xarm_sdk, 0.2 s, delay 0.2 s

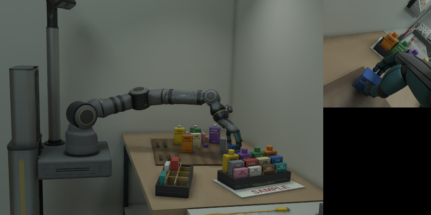R 664 -153 72, 17 3 -99, 25 -97 2, 35, tips 12 15 105, 18 63 105, 4 63 105. Base. Camera 70 -1605 470, 19 97 -16, 98 -19 2
arm.set_servo_cartesian([663.6, -153.5, 71.8, 179.0, -9.9, 14.5])
arm.set_gripper_position(369)
arm.move_thumb(12.3, 15.4, 104.6)
arm.move_index(17.9, 63.1, 105.4)
arm.move_middle(3.5, 62.9, 105.1)
base.move(0.0, 0.0, 0.0)

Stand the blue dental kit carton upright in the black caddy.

arm.set_servo_cartesian([662.5, -153.5, 72.3, 179.0, -9.9, 14.5])
arm.set_gripper_position(323)
arm.move_thumb(12.3, 19.4, 104.6)
arm.move_index(18.0, 60.1, 105.4)
arm.move_middle(3.5, 60.9, 105.1)
base.move(0.0, 0.1, 0.0)
